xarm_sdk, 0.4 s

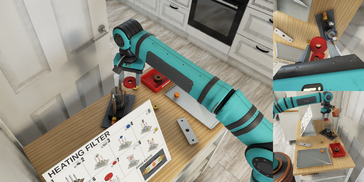R 731 247 238, 0 0 -100, 66 75 0, 53. Camera 154 507 893, 59 -30 -75, -45 -89 0
arm.set_servo_cartesian([730.5, 247.2, 238.2, -179.9, 0.1, 138.6])
arm.set_gripper_position(411)

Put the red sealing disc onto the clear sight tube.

arm.set_servo_cartesian([776.4, 290.5, 248.1, -179.5, 0.0, 141.6])
arm.set_gripper_position(341)
